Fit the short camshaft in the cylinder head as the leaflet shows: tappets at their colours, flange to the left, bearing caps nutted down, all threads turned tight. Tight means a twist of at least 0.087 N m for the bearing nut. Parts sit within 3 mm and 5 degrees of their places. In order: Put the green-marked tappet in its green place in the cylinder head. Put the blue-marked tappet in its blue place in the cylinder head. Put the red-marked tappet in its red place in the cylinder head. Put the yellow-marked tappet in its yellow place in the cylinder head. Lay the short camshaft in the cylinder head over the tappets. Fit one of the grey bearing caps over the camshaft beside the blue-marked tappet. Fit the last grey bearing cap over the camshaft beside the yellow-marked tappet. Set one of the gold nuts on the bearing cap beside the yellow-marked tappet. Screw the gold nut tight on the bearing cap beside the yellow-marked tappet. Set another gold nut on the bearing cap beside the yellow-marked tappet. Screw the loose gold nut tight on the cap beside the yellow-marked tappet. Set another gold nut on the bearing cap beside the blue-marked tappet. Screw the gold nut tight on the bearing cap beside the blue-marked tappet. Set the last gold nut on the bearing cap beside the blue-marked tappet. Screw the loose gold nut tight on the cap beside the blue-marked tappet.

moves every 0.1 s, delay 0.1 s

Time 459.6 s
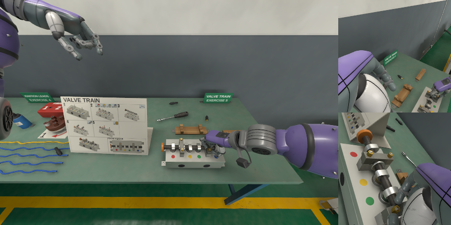C543 R546618315498600503429497570009t518529607i518564608m506544573r490540565e620542257 L445523337549577459436500423025t515481625i515425625m506457574r490460566e403541289 E500542

R499500501500470500500
R499500501500469500500e492496517
R498500500500466501500
R498500500500461501500
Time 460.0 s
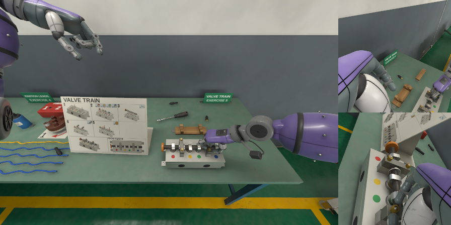C543 R545618316497600502406496535009t518529607i518564608m506544574r490540566e618540262 L445523337549577459436500423025t515481625i515425625m506457574r490460566e403541289 E500542

R498500499499455500500e482508529
R498499499500451500500
R498499500500450500500
R498500499500448500500e467505537
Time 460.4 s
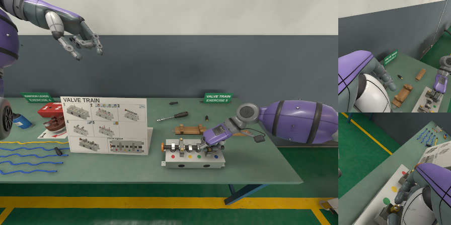C543 R545618315496600499401496485009t518529607i518564608m506544574r490540566e612542273 L445523337548577459436500423025t515481625i515425625m506457574r490460566e403541289 E500542

R499500499500450500500
R499500499500450500500e464500533
R500501498500449499500
R500500499500449499500
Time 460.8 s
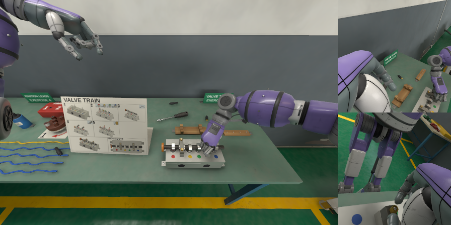C543 R544618315496600496442495419009t518529607i518564608m506544574r490540566e599544287 L445523337548577459436500423025t515481625i515425625m506457574r490460566e403541289 E500542

R501501499500450499500e468497522
R501501499500452499500
R501501499501455499500
R500501499501462499500e483495509
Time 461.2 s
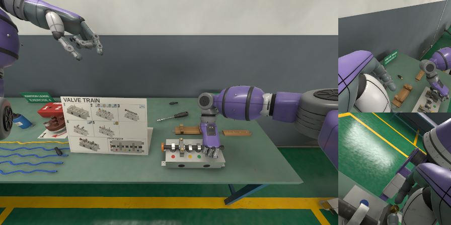C543 R544618314499600495500495400009t518529607i518564608m506544574r490540566e586543295 L445523337548577459436500423025t515481625i515425625m506457574r490460566e403541289 E500542

R500501499500472499500
R501500500500484500500
hold
hold
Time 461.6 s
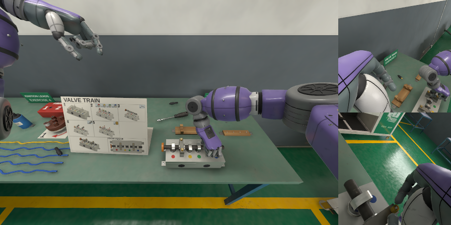C543 R545618314502600496549495413009t518529607i518564608m506544574r490540566e581542298 L445523337549577459436500423025t515481625i515425625m506457574r490460566e403541289 E500542

hold
Rt500502500i500497500
Rt500505500i501495500
Ri501495500
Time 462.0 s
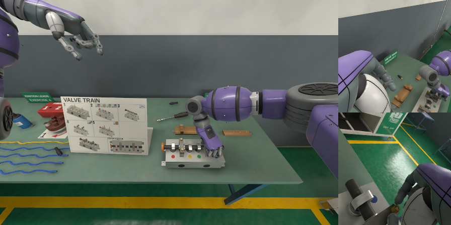C543 R545618314502600496549495413008t518530607i518563608m506544574r490540566e581542298 L445523337549577459436500423025t515481625i515425625m506457574r490460566e403541289 E500542

Ri501495500
Ri500495500
Rt499502500i500495500
Rt500502500i500500499
Rt500500499i500498498
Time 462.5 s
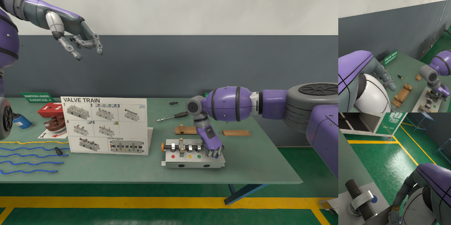C543 R545618314502600496549495413001t517535607i518557609m506544574r490540566e581542298 L445523337549577459436500423025t515481625i515425625m506457574r490460566e403541289 E500542

Rt501503497i501494496m500500498r500500498
Rt501507495i502491495m500500497r500500497
R499500500500501500500i502490495m500500497
R499499501500508500500t501508496i502490495m500500497r500500497
R499499502500518500500t500505498i501493497m500500497r500500497
R500499502500530500500t500506498i501492496m500500497e511502494
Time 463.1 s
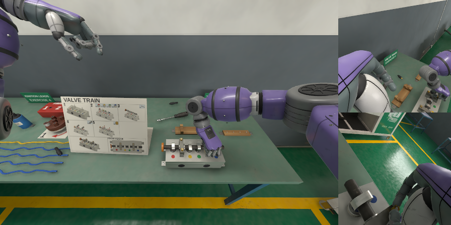C543 R545618314502600496546495411000t518536605i519556608m506544571r490540562e582542298 L445523337549577459436500423025t515481625i515425625m506457574r490460566e403541289 E500542

R499500502500540500500t501506497i501491495m500500497r500501497
R499500502500547500500t501508496m500500497
R500500502500549500500i501490494m500500497r500501497e528502483
R500500502500550500500m500500497
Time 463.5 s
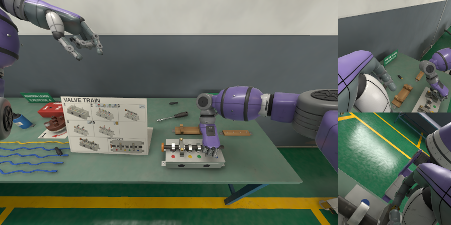C543 R544618315500600495496495400000t518536606i520556608m506544567r490541559e588544294 L445523337549577459436500423025t515481625i515425625m506457574r490460566e403541289 E500542

R500500502500551500500m500500497r500501498
R500499502500552500500e535499470
R501499502500550500500
R501499502500550500500
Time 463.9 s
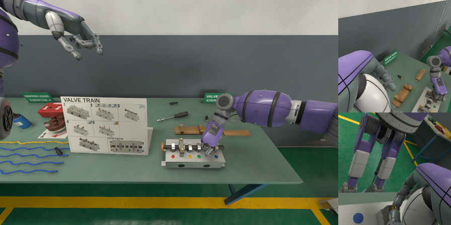C543 R544618315498600496438496421000t518536606i519556608m506544564r490542557e601544284 L445523337549577459436500423025t515481625i515425625m506457574r490460566e403541289 E500542

R501500501500551500500e531493464
R502500501501551500500
R502500501501550500500
R502500501501544501500
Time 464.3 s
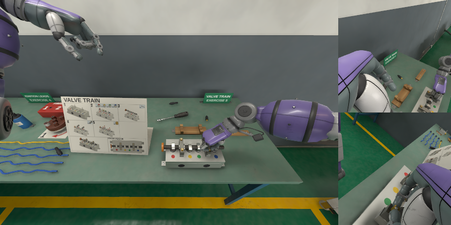C543 R545618316497600499401497489000t518536606i519555608m506544563r490542556e613542271 L445523337549577459436500423025t515481625i515425625m506457574r490460566e403541289 E500542

R502500500500536501500e511490482
R501500500500530501500
R501500500500530500500e507501486
R500500499500529500500e506513484
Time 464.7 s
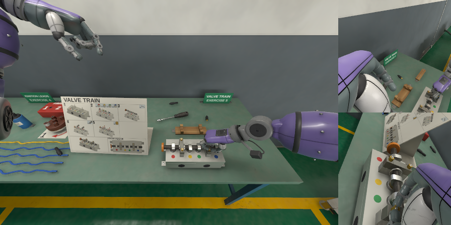C543 R545618316496600502410496543000t518536606i519555608m506544563r490542556e619538262 L445523337549577459436500423025t515481625i515425625m506457574r490460566e403541289 E500542

R501500499500530500500
R501500499500533500500
R501500499500538500500
R501499499500543500500
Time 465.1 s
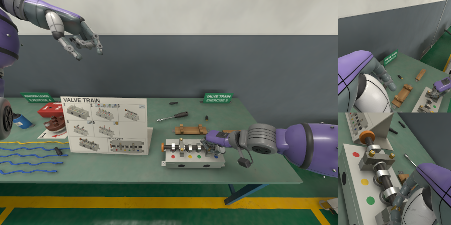C543 R546618315497600503435496576000t517536606i519555608m506544563r490542556e620543257 L445523337549577459436500423025t515481625i515425625m506457574r490460566e403541289 E500542

R501499499500546500500
R501499499501550499500
R501499499501550499500
R500499499500546499500
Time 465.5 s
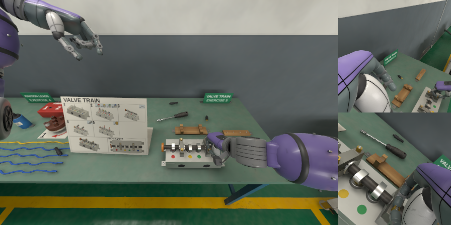C543 R546618315499600504493496600000t517536606i519555608m506544563r490542556e617552261 L445523337549577459436500423025t515481625i515425625m506457574r490460566e403541289 E500542

R500499499500539499500
R500499499500529499500e477515523
R500499499500517499500
hold
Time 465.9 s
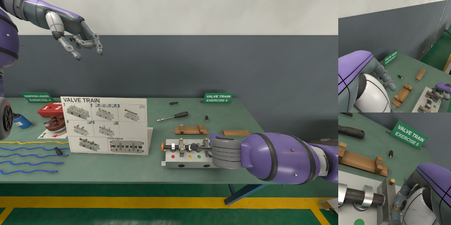C543 R546618315502600505546495589000t517536606i519555608m506544563r490542556e607561272 L445523337548577459436500423025t515481625i515425625m506457574r490460566e403541289 E500542

hold
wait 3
R500498499
hold
hold
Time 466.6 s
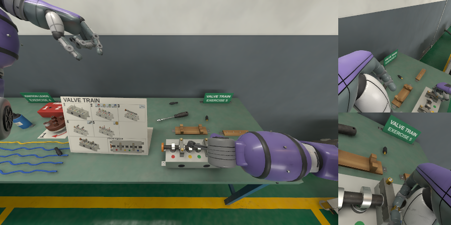C543 R546618315503600504551495586000t517536606i519555608m506544563r490542556e605562273 L445523337549577459436500423025t515481625i515425625m506457574r490460566e403541289 E500542

R500498500500498500500t501504498i501495497m500501500r500501500
R500498500500495500500t500501500i500499500m500501500r500501500
R500498500500488500500t500499500i500501500m500499500r500499500
R500499500500480500500t500499500i500501500m500499500r500499500
R500499500499469500500t500498499i500502499
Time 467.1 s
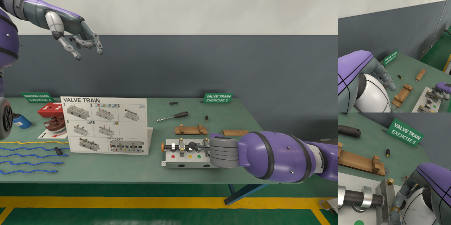C543 R546618315502600505546495588001t517535607i518556609m506545563r490543556e607561272 L445523337549577459436500423025t515481625i515425625m506457574r490460566e403541289 E500542

R500499500499460500500t500497500i500502499
R500500501500453501500t500494501i499508499m500500504r500499503
R500501501500452501500t500496500i499507499m500500506r500499505e522472471
R501500501500453501500t500499500i499504500m500500506r500500507
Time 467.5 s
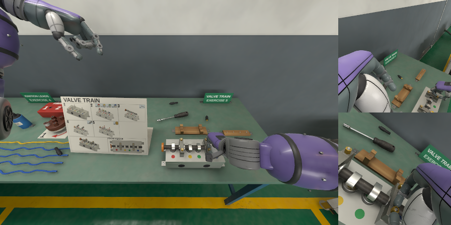C543 R546617315501600504501496600004t517532606i518559608m506544563r490542556e616553261 L445523337549577459436500423025t515481625i515425625m506457574r490460566e403541289 E500542

R500499501499455501500m500500506r500499506
R499500501499461501500m500500505r500499504e504482498
R499499502500466501500m500500504r500499503
R500499501500469501500
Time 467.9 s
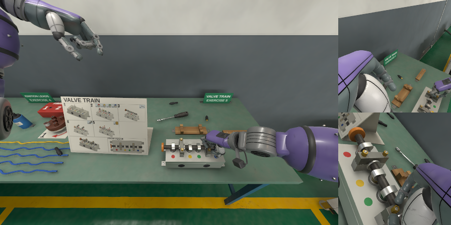C543 R546618315498600503436497577009t517529606i518564608m506543572r490540564e620544256 L445523337549577459436500423025t515481625i515425625m506457574r490460566e403541289 E500542

R500500501500469501500
R499500501500469500500
R499500501500468500500e492498517
R498500500500465500500m500500501
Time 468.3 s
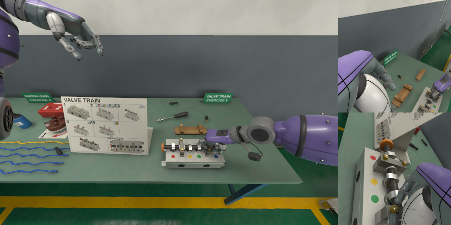C543 R546618316496600502412496548009t517530606i518564608m506543574r490540566e619540261 L445524337549577459436500423025t515481625i515425625m506457574r490460566e403541289 E500542

R498500499500458501500
R498500499499452501500
R498499499499450501500e475506536
R498500499500450500500
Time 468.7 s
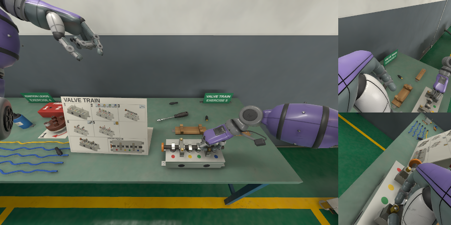C543 R545618316496600499401496488009t517530606i518564608m507543574r490540566e614543270 L445523337548577459436500423025t515481625i515425625m506457574r490460566e403541289 E500542

R498500500501449500500
R499500499500450500500e466502534
R499500499500449499500
R500500499500449499500
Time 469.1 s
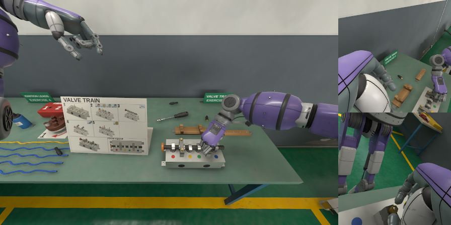C543 R544617315496600497432495427009t517530606i518564608m507543574r490540566e602545284 L445523337548577459436500423025t515481625i515425625m506457574r490460566e403541289 E500542

R500500499500450499500e467498524
R500500499500450499500
R501501499501452499500
R501501499501457499500e479494512
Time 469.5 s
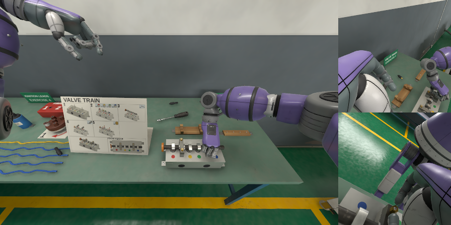C543 R544617315499600495489495401009t517530606i518564608m507543574r490540566e588544294 L445523337548577459436500423025t515481625i515425625m506457574r490460566e403541289 E500542

R501501499500465500500
R500500500500475500500
R500501499500487500500
R500500500
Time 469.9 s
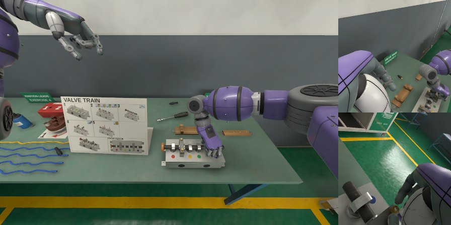C543 R545618314502600495546495411009t517530606i518564608m507543574r490540566e582543298 L445523337549577459436500423025t515481625i515425625m506457574r490460566e403541289 E500542

hold
hold
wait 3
R500501500
hold
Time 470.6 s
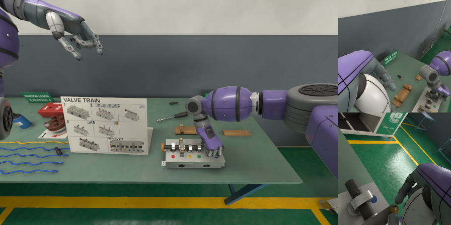C543 R545618314502600496549495413009t517530606i518564608m507543574r490540566e582542298 L445523337549577459436500423025t515481625i515425625m506457574r490460566e403541289 E500542

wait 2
Rt500504500i500496500
Rt500505500i501495500
Ri501494500
Ri501494500
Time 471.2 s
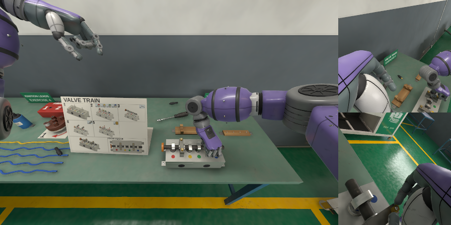C543 R545618314502600496549495413005t517533607i518561608m507543574r490540566e581543298 L445523337549577459436500423025t515481625i515425625m506457574r490460566e403541289 E500542

Ri500495500
Rt500501500i500499500
Rt500499499i500498498
Rt501502498i501495497m500500498r500501498
Rt501506496i502491495m500500497r500500497
Rt501507496i502490495m500500497r500500497
